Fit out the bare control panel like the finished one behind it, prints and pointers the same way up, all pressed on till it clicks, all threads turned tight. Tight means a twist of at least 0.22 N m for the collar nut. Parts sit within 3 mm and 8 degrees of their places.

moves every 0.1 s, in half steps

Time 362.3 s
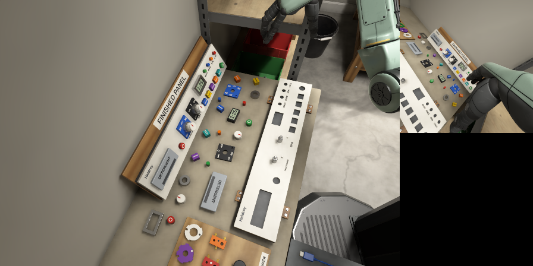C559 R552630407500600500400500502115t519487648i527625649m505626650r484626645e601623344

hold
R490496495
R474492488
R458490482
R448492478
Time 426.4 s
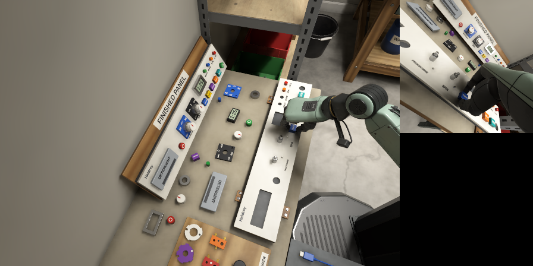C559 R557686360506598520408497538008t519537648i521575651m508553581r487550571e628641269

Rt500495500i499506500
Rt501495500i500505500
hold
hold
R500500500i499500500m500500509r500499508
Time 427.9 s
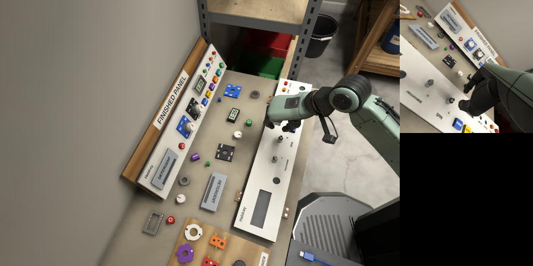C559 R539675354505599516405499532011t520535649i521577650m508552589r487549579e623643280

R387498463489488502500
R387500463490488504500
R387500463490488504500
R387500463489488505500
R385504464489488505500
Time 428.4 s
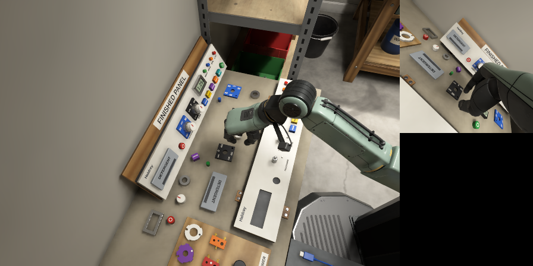C559 R508675343503600507402501521011t520535649i521577650m508553590r487549579e606642293

R387512463490488504500
R401528468492490503500
R423542475493492504500
R455546486
R481544493498498504500
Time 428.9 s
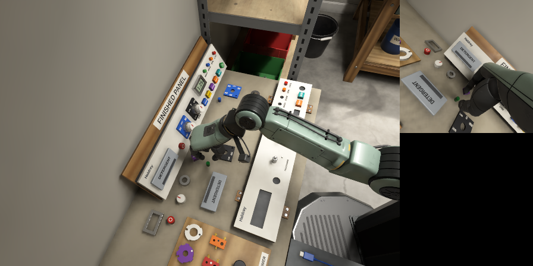C559 R484684335501600501401501513011t520535649i521577650m508553590r487549579e591639298

R494530499
R501516502
hold
hold
hold
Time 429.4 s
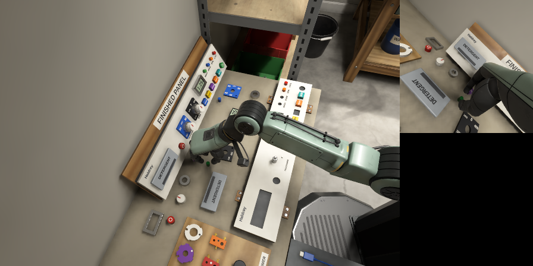C559 R484688335500600500401500513011t520535649i521577650m508553590r487549579e591639298

R500484500
R500472500
R500490500
R500516500
R500520500
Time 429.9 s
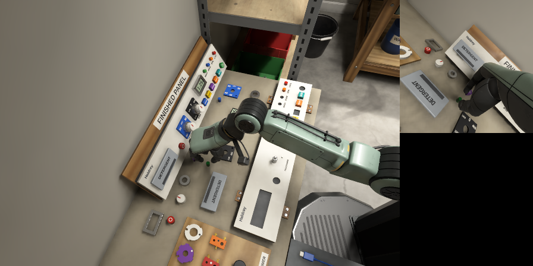C559 R484686335500600500401500513011t520535649i521577650m508553590r487549579e591639298

R500512500
R500506500
hold
hold
R500482500
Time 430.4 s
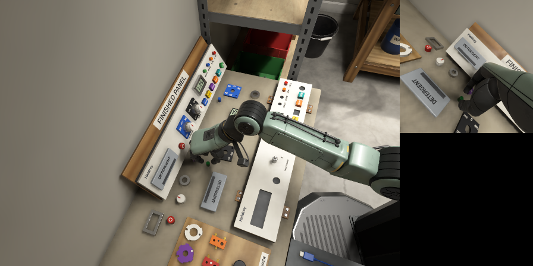C559 R484688335500600500401500513011t520535649i521577650m508553590r487549579e591639298

R500470500
R500490500
R500516500
R500520500
R500512500
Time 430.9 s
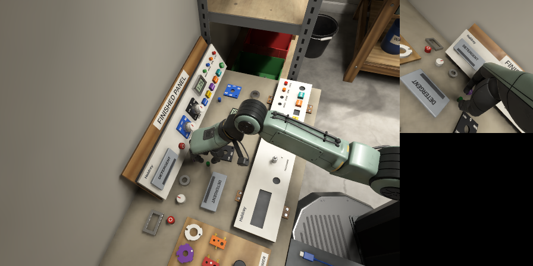C559 R483687335500600500401500513011t520535649i521577650m508553590r487549579e591639298

R500506500
hold
hold
R500482500
R500470500
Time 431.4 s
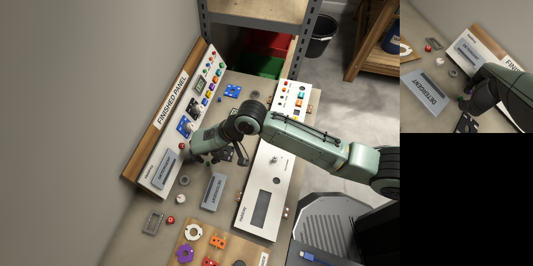C559 R483686335500600500401500513011t520535649i521577650m508553590r487549579e591639298

R500490500
R500516500
R500522500
R500512500
R502506499
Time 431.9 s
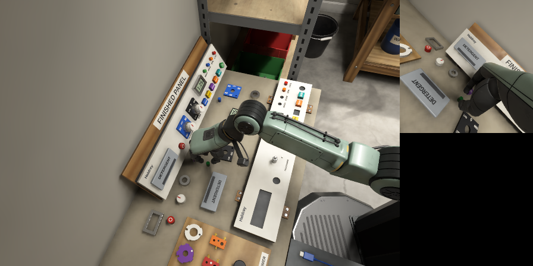C559 R483688335500600500401500513011t520535649i521577650m508553590r487549579e591639298

hold
R500500500
hold
R500502500
R500512500
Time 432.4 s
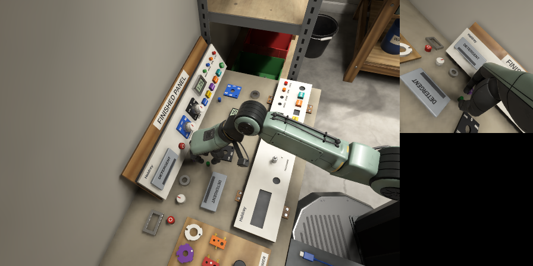C559 R483689335500600500401500513011t520535649i521577650m508553590r487549579e591639298

R500522500
R500520500
R501514502t500501500i500499500
Rt500505500i501495500
R502502499
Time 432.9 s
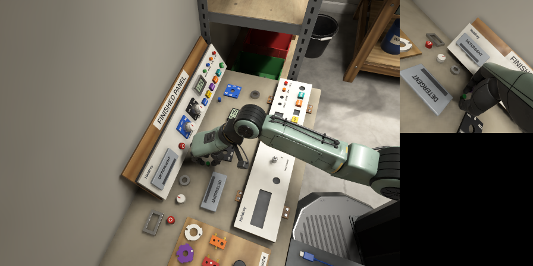C559 R484692335500600500401500513009t520536649i521576650m508553590r487549579e592639298

Rt500504500i501495500
Rt500504500i500495500
Rt500504500
Rt500504500i500496500
Rt500502499i501497499
